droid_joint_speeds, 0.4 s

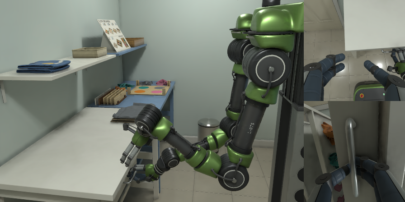R joints -23 0 76 -21 -39 32, 621 -72 719, 99 4 -16, 16 1 99, 0, tips 0 -3 141, 12 0 143, -12 0 142. L joints 3 6 124 42 -106 87, 547 167 942, 50 0 -87, -16 -98 -9, 40, tips 0 29 146, 12 -28 147, -12 -28 147. Torso joints 578. Base. Camera 267 1079 1451, 19 -94 -28, -98 -19 -3

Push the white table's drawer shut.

[0.00, 0.01, -0.01, 0.00, 0.00, 0.00, 1.00, 0.000, 0.000, 0.000, 0.000, 0.000, 0.000, 0.000, 0.000, 0.000, 0.00, 0.00, 0.00, 0.00, 0.00, 0.00, 0.68, 0.000, 0.000, 0.000, 0.000, 0.000, 0.000, 0.000, 0.000, 0.000, 0.000, 0.000, 0.000, 0.000]
